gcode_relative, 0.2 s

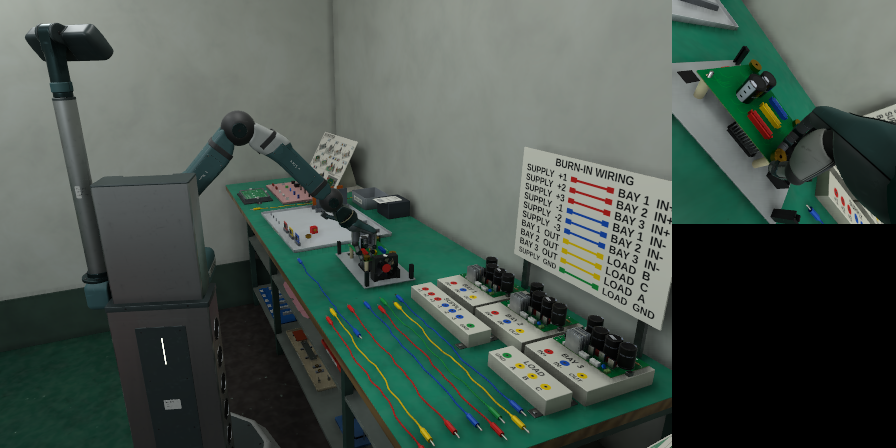R 184 -588 878, -13 -6 -99, 37 -93 0, 8, tips 15 31 124, 15 63 125, 7 44 64. Base. Camera -1343 -415 1527, 94 -5 -33, -6 -100 -3

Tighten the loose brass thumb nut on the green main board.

G91 G1 X-1.0 Y-0.6 Z0.3 A1.6 B-3.6 C-5.9 S0.0
